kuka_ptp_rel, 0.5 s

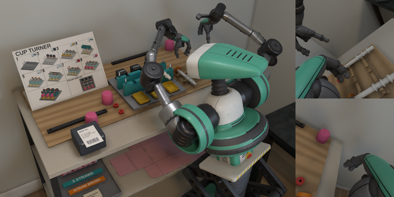R joints 144 78 -92 103 -104 96 -133, 532 -423 194, 0 0 -100, 89 -45 0, 95, tips 14 -8 124, 24 102 125, 7 102 126, -10 40 66, -21 40 59. L joints 129 -8 -84 49 130 -76 -42, 510 -213 174, -1 -3 -100, 21 98 -4, 37, tips 15 -21 124, 24 -73 125, 6 -73 125, -10 -40 66, -22 -39 59. Torso joints 113. Base. Camera -501 979 1064, 58 -54 -61, -69 -73 -1

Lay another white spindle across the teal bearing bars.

R: PTP_REL {A1 0.47, A2 0.04, A3 0.36, A4 -0.21, A5 0.17, A6 0.40, A7 -0.33}
R: GRIP(95.1)
L: PTP_REL {A1 -5.37, A2 0.92, A3 -4.26, A4 7.81, A5 -3.84, A6 7.66, A7 1.89}
L: GRIP(36.8)
SET_torso({t1 -2.8})
